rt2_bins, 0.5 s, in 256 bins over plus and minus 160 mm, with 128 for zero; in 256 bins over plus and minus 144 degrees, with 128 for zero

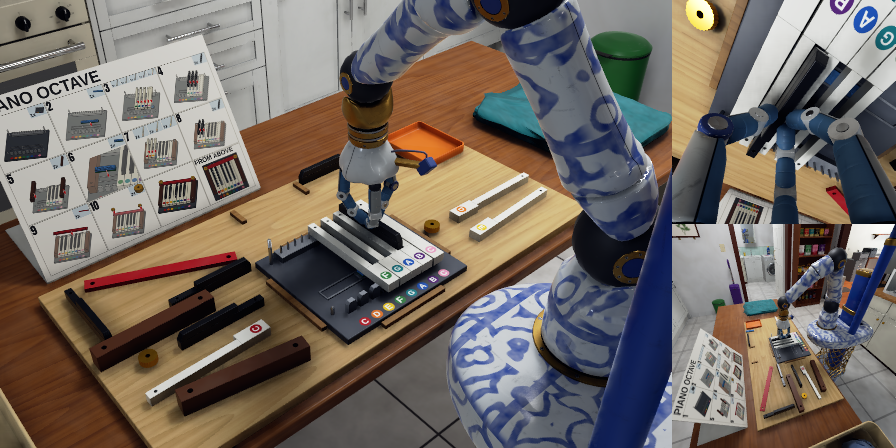R 446 49 86, 3 -6 -100, -1 100 -6, 7, tips 0 -15 147, 7 7 145, -8 7 145. Base. Camera -248 689 765, 62 -51 -59, -64 -76 -2

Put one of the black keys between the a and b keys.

0 128 127 124 128 128 128 255 128 128 128 128 128 128 128 128 128 128 128 128
